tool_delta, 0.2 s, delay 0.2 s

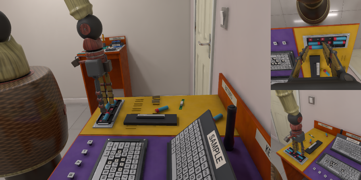R -148 322 668, 2 100 0, 17 0 99, 55. Camera 394, -4 39 92, 99 11 0

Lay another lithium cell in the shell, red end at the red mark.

R523492512500501499494
